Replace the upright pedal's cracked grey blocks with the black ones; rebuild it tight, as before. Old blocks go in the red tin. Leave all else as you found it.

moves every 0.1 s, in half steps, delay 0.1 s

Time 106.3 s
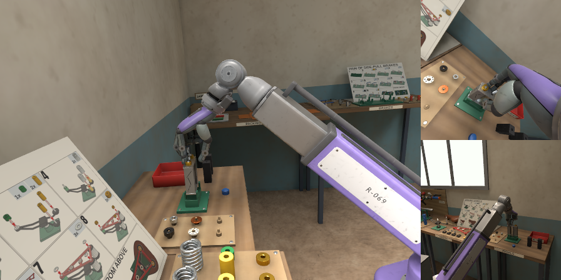C515 R486558411499600501400499506027t515529622i524572624m506570624r492531578l482532570e532524406

R471498472i500494499
R476500528i500498500m501491498
R494498565i500498499m501498499
R519498557
R537498520m500501500
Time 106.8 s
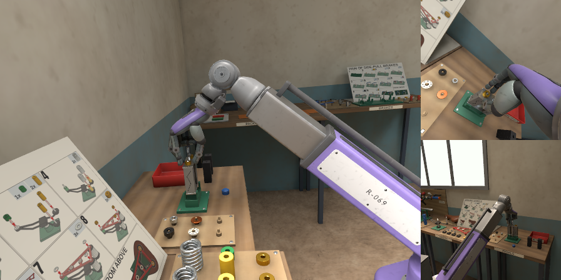C515 R483558416500600500400500506022t515529622i524566623m507565623r492531578l482532570e529524410

R530500465
R509500433i500499500
R484500436m499494499
R469498473i499492500
R476500528i500498500m500491498
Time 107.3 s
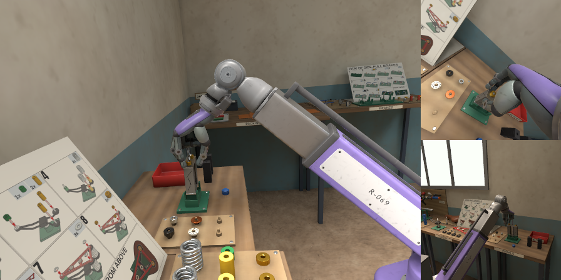C515 R483558407500600501400500506023t515529622i524566623m506567624r492531578l482532570e529524403

R490498565m500497499
R502498557i500501500m500500499
Ri500502500m500502500
R502500504
hold
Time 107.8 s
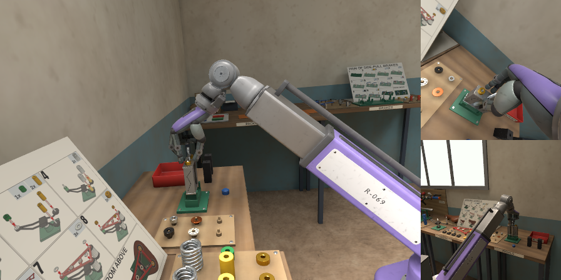C515 R482558416500600500400500506022t515529622i524567623m506566623r492531578l482532570e528524411

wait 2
R520498499
R536498491
R530498461
R509500433i500501500
R486500440m500494499
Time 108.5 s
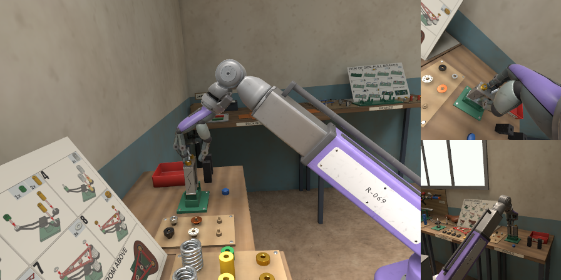C515 R486558412499600500400499506027t515529622i524574624m506569623r492531578l482532570e532524405

R470498475i500495499
R474498529m501491498
R493498566i500498499m500497499
R521500556i500499500m500501500
R537500520
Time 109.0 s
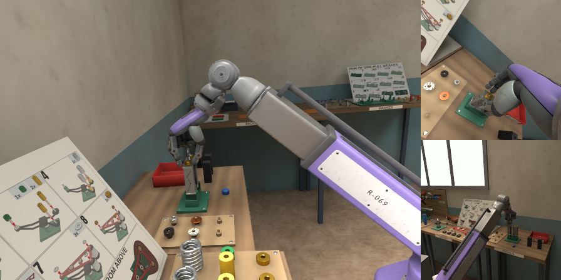C515 R482558415500600500400500506022t515529622i524566623m506565623r492531578l482532570e529524410

R530498465m500501500
R509498433
R485500438i500492499m500494499
R469500473i499491499
R474498529i500498500m500491498
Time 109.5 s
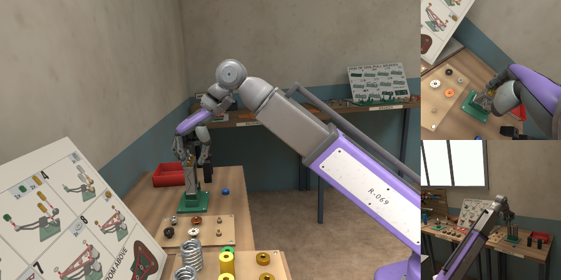C515 R483558407500600501400500506022t515529622i524565623m506567624r492531578l482532570e529524403

R492498564m500498499
R521498556i500501500
R537500520i500501500m500501500
R530500465500500500500m500501500
R509500433
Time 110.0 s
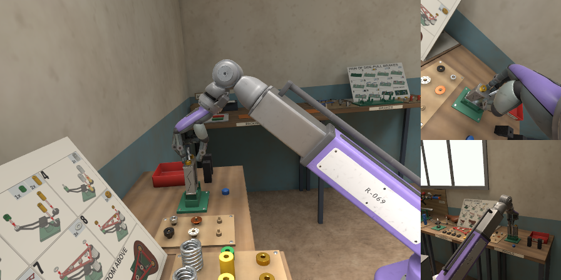C515 R486558415499600500400499506026t515529622i524569624m507571624r492531578l482532570e532524409

R485500438m500494499
R469498473i500492499
R476498528i500498500m500491498
R494498563m500498499
R521498556m500501500
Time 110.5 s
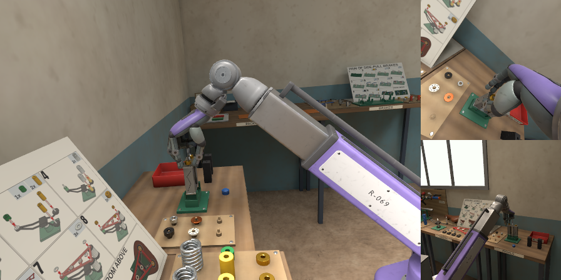C515 R482558411500600500400500506021t515529622i524565623m506565623r492531578l482532570e528524408

R536500518i500501500
R530500465i500502500
R509500433i500502500
R485500438i500495500m499494499
R469498473i499492499
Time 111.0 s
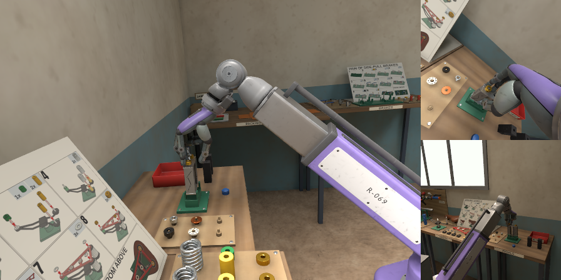C515 R486558409499600500400499506028t515529622i524571624m505574625r492531578l482532570e531524403

R474498529i500496499m501491497
R492498564m501498499
R519500556m500501500
R534500519
R528498466
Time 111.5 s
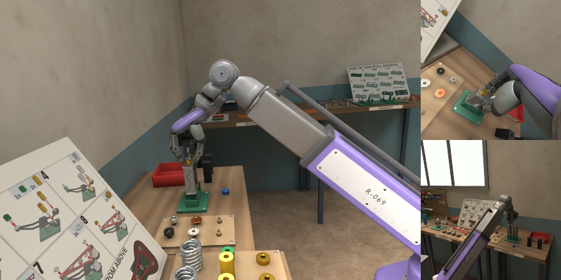C515 R484558416500600500400500506022t515529622i524566623m506566623r492531578l482532570e531524410

R507498434
R485500438m500496499
R471500474i499494500m501495499
R478498529i500499500m501493498
R494498565m500498499
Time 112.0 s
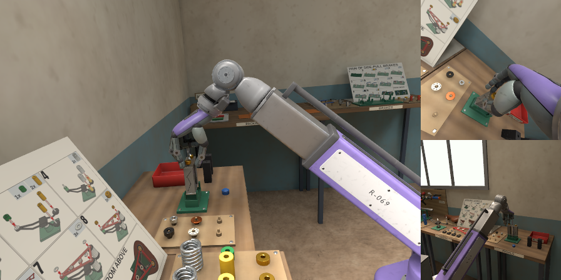C515 R482558407500600500400500506022t515529622i524566623m506566623r492531578l482532570e528524405

R519498556
R532500520i500501500m500501501
R526498467i500502500
R507500434i500502500
R487500437m500496499
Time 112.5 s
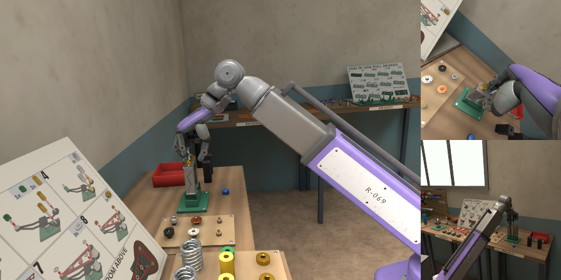C515 R485558412500600500400500506026t515529622i524573624m507568624r492531578l482532570e532524406

R473500473i500496499
R477498529m500493498
R490498565i500498499m500498499
R502498557
Rm500501500
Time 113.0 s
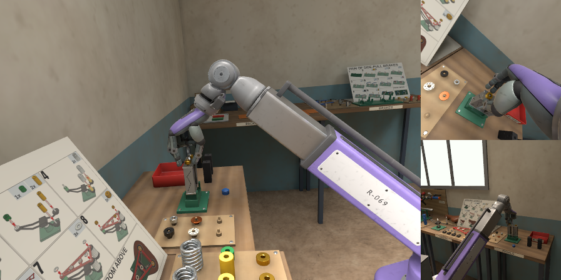C515 R482558415500600500400500506022t515529622i524567623m507565623r492531578l482532570e528524410

hold
hold
hold
hold
R518500500
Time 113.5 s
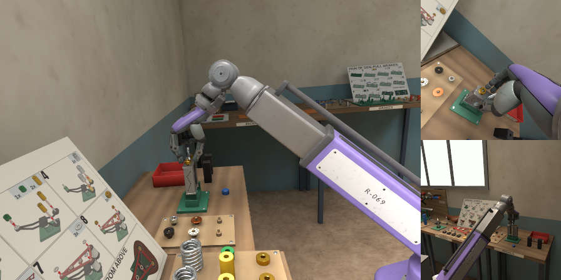C515 R482558416500600500400500506022t515529622i524566623m507566623r492531578l482532570e528524411

R532500493
R526498463
R507498434i500499501
R486498440
R473500473i499495500
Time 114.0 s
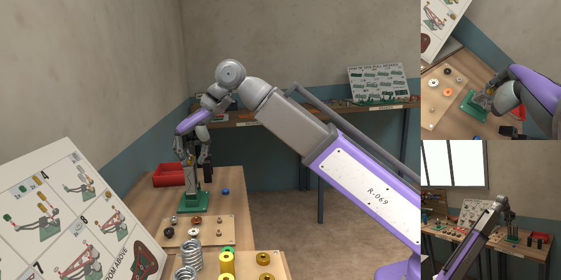C515 R484558407500600500400500506023t515529622i524566623m507568623r492531578l482532570e531524403

R478500515i500499500m499494499
R492498538i500501500m500499500
R503498532i500501500
Rm500501500
hold
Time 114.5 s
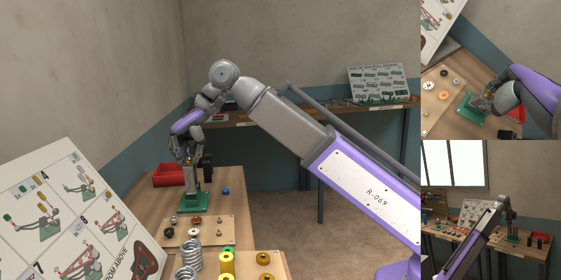C515 R482558412500600500400500506022t515529622i524566623m506566623r492531578l482532570e528524407

hold
Rt500502500i500496500m500498500
Rt500505500i500493499m500495500
Rt500505500m500495500
Rt500505500i500495499m500495500
Rt500504500i500495499m500495500
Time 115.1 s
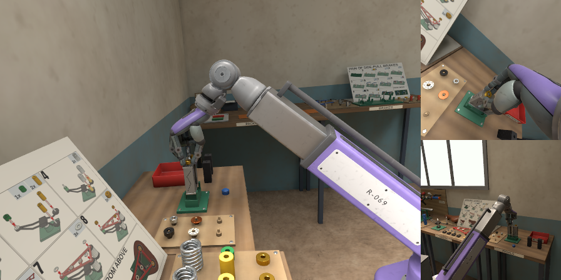C515 R482558412500600500400500506010t515535622i524559622m506560623r492531578l482532570e528524407

Rt500504500m500495500
Rt500503499i499499500m500499499
Rt501510496i499498499m500497498r500499497l500500499
Rt502516493i498494498m499494496r500499496l501499496
Rt502516493i498492498m499491496r500499496
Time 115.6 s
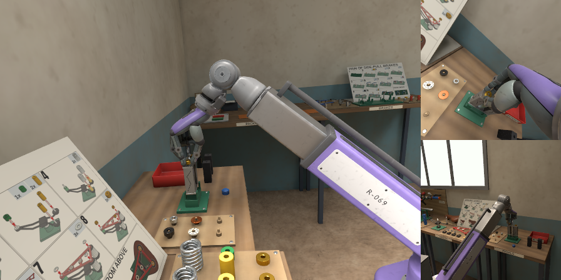C515 R482558412500600500400500506007t515537622i524559622m506559623r492531576l482532568e528524407

Rt501514494i498491498r500499496l501499496
R500496500m500492497r500499496l501499496
Rr500499496l501500496
R501494502i499492498m500493497r500499496l501500496
Rr500499496l501500496
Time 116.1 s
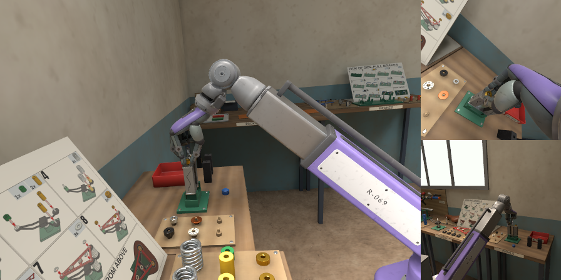C515 R482557412500600500400500506006t515537621i523558622m506558623r492529571l484531561e528523407

R501496502i499493498r500499496
R500496500r500499496l500500498
R500494500
Rr500500497l500500499
hold
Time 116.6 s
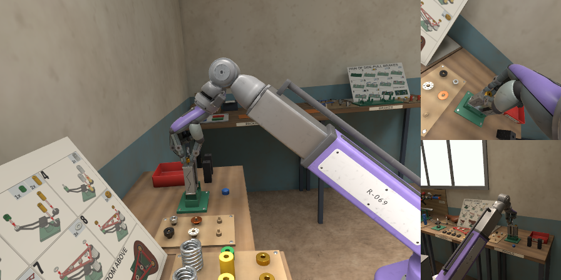C515 R482557412500600500400500506006t515537621i524558622m506558623r492528566l483531557e528523407

hold
R505480493500498500500
R512466483500492500500t501512495i499494498m500494497r500501498
R525474461500482500500
R539500438500474500500t501511496i499495499m500495498
R547524432500466500500r499500498
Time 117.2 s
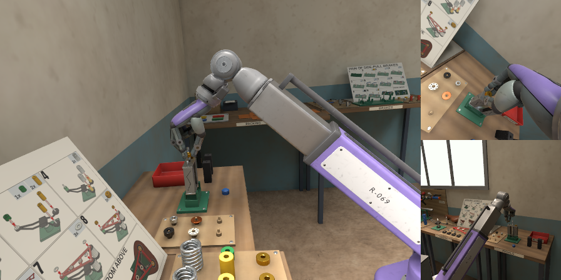C515 R485552407500600500400500498006t515536621i524557622m506558622r492529565l483531557e531520404

R546540439500462500500
R541554453499462498500t501511496
R539562458499462498500
R539570463497464499500
R535576467497468499500
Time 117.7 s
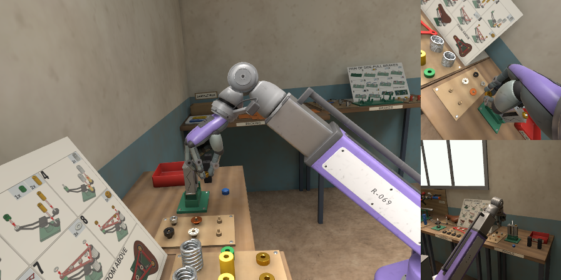C515 R495564393500600501405500468007t515536621i524557622m506558623r492528564l483531557e539532400

R524578477500476500500
R512572488500488500500
R504558496
R502544499
R501522502
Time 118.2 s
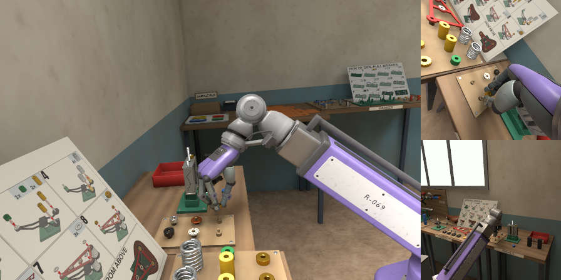C515 R500581389500600500411500455007t515536621i524557622m506558623r492528564l483531557e542547399

R501508502
hold
hold
R500500500500498500500
R498504501
R498506501
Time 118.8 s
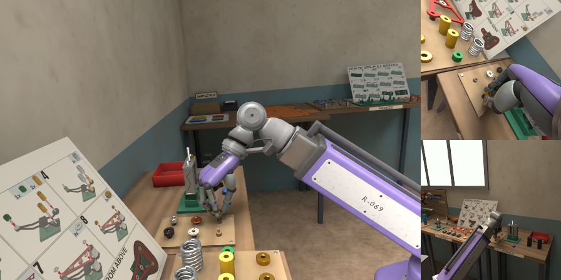C515 R500584389500600500411500455007t515536621i524557622m506558623r492528564l483531557e542548399

R500508500
R500510500
R501512502
R501510502
hold
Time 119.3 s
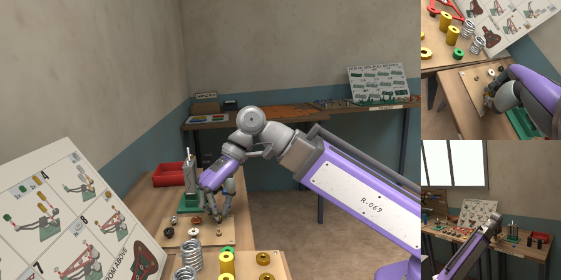C515 R500586390500600500411500455007t515536621i524557622m506558623r492528564l483531557e542550399

Rt502510497
hold
hold
Rt500505498i499498499m500497499r500500499
Rt499500500i501500500m500501500r500501500
